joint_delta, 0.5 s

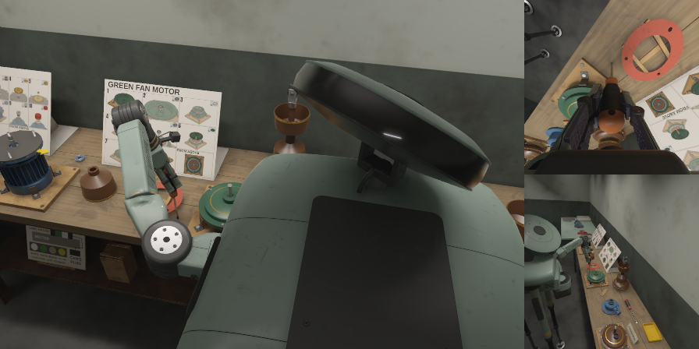R joints -104 95 74 74 74 102 71, 501 506 163, 19 -19 -96, 71 70 0, 31. Torso joints 596. Base. Camera -297 66 934, 74 16 -65, 22 -98 1

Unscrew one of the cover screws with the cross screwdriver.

R518562567561563487450490 T498 B500500500
